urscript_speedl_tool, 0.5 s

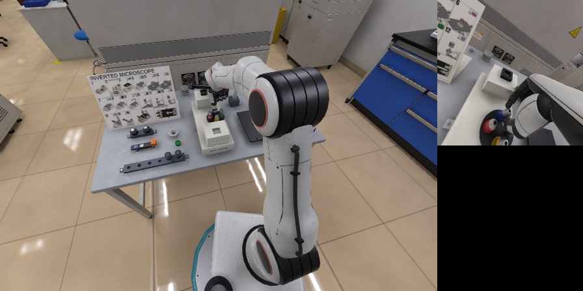R -23 593 712, -1 100 0, 1 0 100, 13, tips 17 42 176, 27 88 178, 10 63 99, -14 59 87, -31 57 79. Base. Camera 1434, 0 80 60, 100 0 0

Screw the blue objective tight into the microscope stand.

speedl(in_tool([0.000, 0.000, 0.000, 0.00, 0.00, 0.00]), a=5)
rq_move(255)
set_thumb([-0.005, 0.024, -0.001])
set_index([0.009, -0.023, -0.001])
set_middle([0.000, 0.000, 0.000])
set_ring([0.000, 0.000, 0.000])
set_little([0.000, 0.000, 0.000])
set_base([0.000, 0.000, 0.000])
